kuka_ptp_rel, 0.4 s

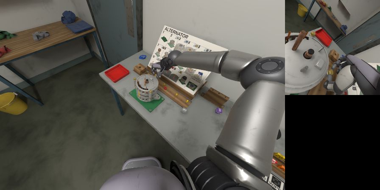R joints 126 38 38 90 -64 -28 7, 594 -138 153, 0 0 -100, 88 48 0, 11, tips 14 23 90, 14 55 92, 6 37 57, -9 35 50. Torso joints 810. Base. Head -6 54. Camera 124 -9 613, 58 -6 -81, -10 -100 0

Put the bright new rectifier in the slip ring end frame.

PTP_REL {A1 1.23, A2 0.30, A3 0.58, A4 -0.02, A5 0.84, A6 -1.61, A7 -0.55}
GRIP(10.1)
SET_middle({middle_x -0.2, middle_y -1.3, middle_z 4.2})
SET_ring({ring_x 0.0, ring_y -1.6, ring_z 2.7})
